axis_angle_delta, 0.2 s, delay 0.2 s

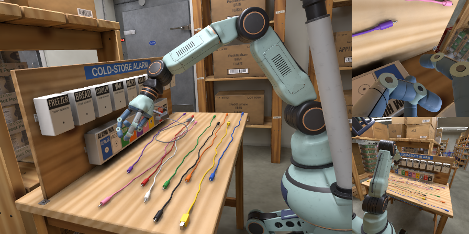R 540 289 121, 30 57 -76, 34 68 65, 34, tips 0 29 102, 20 11 147, -20 11 147. Base. Camera 103 909 371, 37 -89 -26, -93 -36 -8

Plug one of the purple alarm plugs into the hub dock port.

position: -0.1 0.2 -1.7; rotation: 0.00 0.03 1.00 17.0; gripper: 3.3; thumb: 0.0 0.0 0.0; index: 0.0 0.0 0.0; middle: 0.0 0.0 0.0
base: 0.0 0.0 0.0
